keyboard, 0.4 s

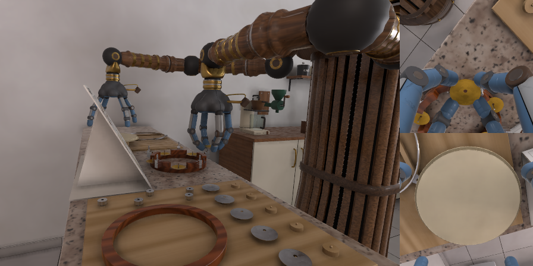R -390 129 1075, 0 100 0, -65 0 -76, 195, tips 0 -110 179, 109 0 179, 0 109 179, -109 0 179. L 40 160 758, 1 100 0, 34 -1 -94, 40, tips 0 29 179, 30 1 179, 0 -31 179, -29 0 179. Base. Camera 1121, 1 16 99, 100 -3 0

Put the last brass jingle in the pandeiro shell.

L> a18 f4 w44 q10 x15
